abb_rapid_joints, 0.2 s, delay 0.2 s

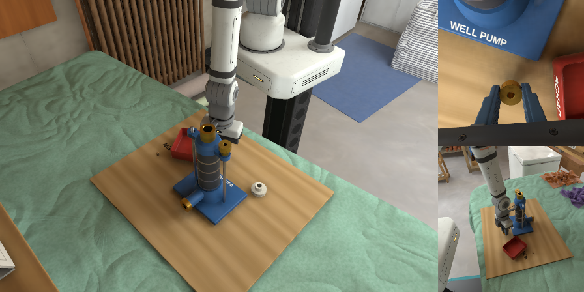R joints -32 44 127 1 10 -1, 400 213 840, -1 0 -100, 53 -85 0, 27. Torso joints 591. Camera 814 734 1538, -43 -56 -71, -79 61 0
MoveAbsJ [-32.0,44.0,126.7,1.1,9.6,-0.8], vmax, fine, tool0;
g_MoveTo 27.5;
Set_torso [590.6];

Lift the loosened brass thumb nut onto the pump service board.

MoveAbsJ [-32.0,45.9,126.1,1.2,8.3,-0.9], vmax, fine, tool0;
g_MoveTo 0.0;
